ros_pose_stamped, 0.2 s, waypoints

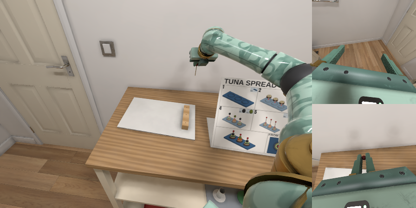R 542 -651 250, 55 -45 -70, -62 -78 1, 12. L 281 573 324, 82 39 -43, 37 -92 -12, 110. Base. Head -38 38. Camera 124 -54 535, 62 -49 -61, -62 -78 0
right_pose: {position: {x: 0.5423, y: -0.6506, z: 0.2504}, orientation: {x: 0.873, y: -0.301, z: 0.361, w: 0.133}}
right_gripper: {position: 0.0119}
left_pose: {position: {x: 0.2809, y: 0.5725, z: 0.3242}, orientation: {x: -0.835, y: -0.128, z: -0.512, w: 0.152}}
left_gripper: {position: 0.1100}
base: {forward: 0.0000, left: 0.0000, turn_left: 0.000}
head: {pan: -0.671, tilt: 0.660}

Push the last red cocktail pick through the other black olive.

right_pose: {position: {x: 0.5423, y: -0.6502, z: 0.2506}, orientation: {x: 0.872, y: -0.301, z: 0.361, w: 0.133}}
right_gripper: {position: 0.0091}
left_pose: {position: {x: 0.2808, y: 0.5728, z: 0.3240}, orientation: {x: -0.835, y: -0.128, z: -0.513, w: 0.152}}
base: {forward: -0.0112, left: -0.0133, turn_left: 0.000}
